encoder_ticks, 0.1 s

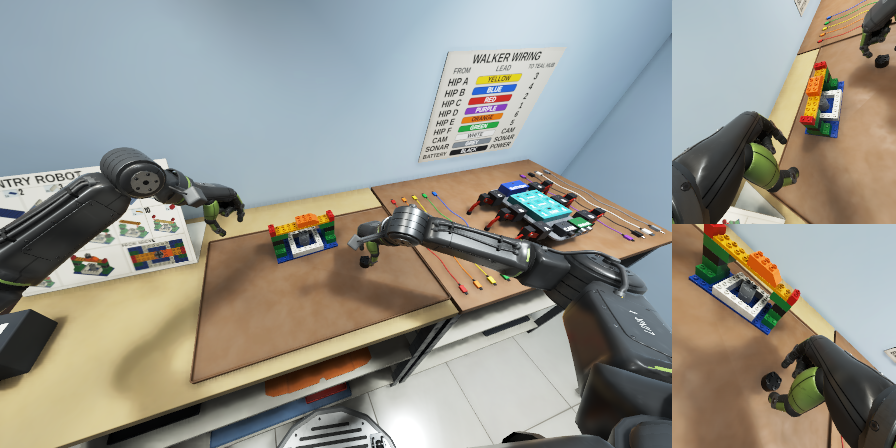R joints 62 46 -72 114 43 -71 53, 495 -142 53, 0 0 -100, 97 25 0, 27, tips 15 18 124, 15 75 125, 7 43 74, -10 40 66, -21 39 59. L joints 72 52 -60 101 75 -71 12, 537 201 166, 0 -1 -100, -83 56 -1, 25, tips 15 -19 124, 15 -75 126, 6 -44 74, -10 -40 66, -21 -39 60. Torso joints 392. Base. Camera 105 -9 546, 72 -9 -68, -12 -99 0
2759,2576,1232,3343,2542,1235,2647,27,15,18,124,15,75,125,7,43,74,-10,40,66,-21,39,59,2872,2636,1364,3196,2898,1244,2179,25,15,-19,124,15,-75,126,6,-44,74,-10,-40,66,-21,-39,60,392,0,0,2048

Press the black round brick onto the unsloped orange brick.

2758,2577,1232,3343,2542,1235,2647,27,16,18,124,15,75,125,7,43,74,-10,41,65,-21,39,60,2871,2637,1364,3198,2897,1245,2181,25,15,-19,124,15,-75,126,6,-44,74,-10,-40,65,-21,-39,59,392,0,0,2048
